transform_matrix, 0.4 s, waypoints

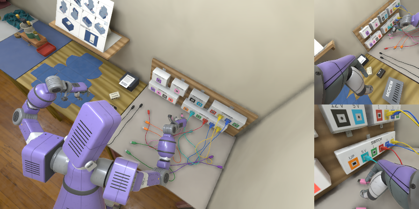R 630 -398 39, 68 21 -70, 29 -96 0, 16, tips 15 25 125, 15 69 126, 7 44 74, -10 40 66. L 459 219 263, 0 -1 -100, -82 57 0, 15, tips 15 -25 124, 15 -68 125, 6 -43 75, -10 -40 67. Base. Camera -33 -281 1251, 51 5 -86, 27 -96 10
right matrix: 0.671 0.294 0.680 0.630 0.205 -0.956 0.211 -0.398 0.712 -0.002 -0.702 0.039; gripper: 0.016; thumb: 0.015 0.025 0.125; index: 0.015 0.069 0.126; middle: 0.007 0.044 0.074; ring: -0.010 0.040 0.066
left matrix: -0.573 -0.819 0.001 0.459 -0.819 0.573 -0.007 0.219 0.005 -0.005 -1.000 0.263; gripper: 0.015; thumb: 0.015 -0.025 0.124; index: 0.015 -0.068 0.125; middle: 0.006 -0.043 0.075; ring: -0.010 -0.040 0.067
base: 0.000 0.000 0.000

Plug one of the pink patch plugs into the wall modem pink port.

right matrix: 0.679 0.293 0.673 0.634 0.208 -0.956 0.207 -0.404 0.704 -0.001 -0.710 0.039; index: 0.015 0.068 0.126; middle: 0.006 0.044 0.073; ring: -0.010 0.040 0.065
left matrix: -0.573 -0.820 0.001 0.459 -0.819 0.573 -0.007 0.219 0.005 -0.005 -1.000 0.263; gripper: 0.016; thumb: 0.015 -0.025 0.125; index: 0.016 -0.068 0.126; middle: 0.006 -0.043 0.074
